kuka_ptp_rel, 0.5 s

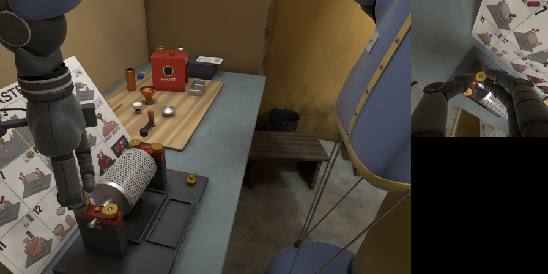R joints 122 -19 -118 79 -56 36 -108, 675 373 958, 1 0 -100, 50 -87 1, 21, tips 0 -22 177, 15 21 178, -15 21 178. Torso joints 605. Camera 420 673 1293, 13 -83 -55, -98 -18 3

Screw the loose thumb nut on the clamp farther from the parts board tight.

PTP_REL {A1 -1.57, A2 0.26, A3 0.78, A4 -0.02, A5 -1.36, A6 -1.56, A7 -24.42}
